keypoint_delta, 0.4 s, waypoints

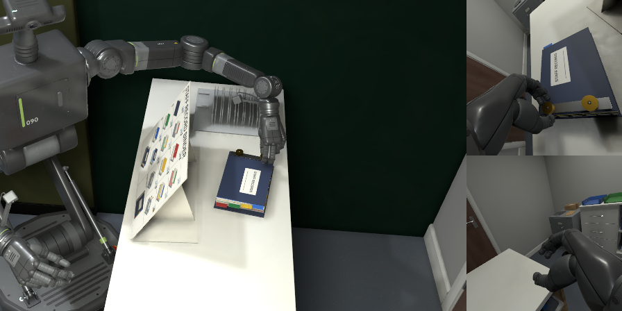R -288 1182 849, 84 53 10, 29 -29 -91, 35, tips 15 22 124, 24 72 125, 7 72 125, -10 40 66, -21 39 60. L 215 1326 1438, 0 100 0, -22 0 98, 27, tips 15 -26 125, 24 -67 125, 6 -68 125, -10 -41 63, -21 -40 56. Base. Camera 1383, 6 68 73, 100 -9 0

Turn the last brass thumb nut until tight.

R500500500501499496498502504t500500500i500500500m500500500r500500499l500500500 L500500500488501491511501511t500501500i500500500m500500500r500500502l500500503 B500500500
